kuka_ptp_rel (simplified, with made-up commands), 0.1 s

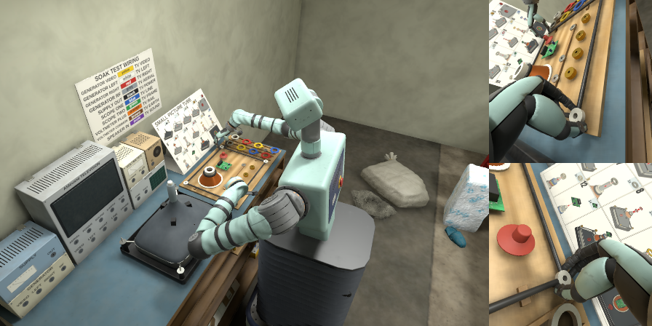R joints 42 51 -17 63 92 -70 -14, 609 -399 807, 0 0 -100, 87 50 0, 20, tips 13 23 105, 20 55 106, 5 55 105. L joints 56 30 -71 120 52 -85 73, 362 -46 807, -1 0 -100, -67 74 0, 12, tips 13 -22 105, 13 -56 106, 5 -37 62. Torso joints 224. Base. Camera -99 873 1868, 32 -71 -63, -91 -41 0

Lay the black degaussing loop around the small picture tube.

R: GRIP(3.2)
R: SET_thumb({thumb_x 1.0, thumb_y 11.2, thumb_z -3.3})
R: SET_index({index_x -0.4, index_y -4.7, index_z -1.3})
R: SET_middle({middle_x 0.1, middle_y -2.7, middle_z -2.1})
L: GRIP(0.0)
L: SET_thumb({thumb_x 1.4, thumb_y -11.3, thumb_z -4.4})
L: SET_index({index_x 2.0, index_y 10.5, index_z -4.7})
L: SET_middle({middle_x 0.0, middle_y 0.0, middle_z -2.0})
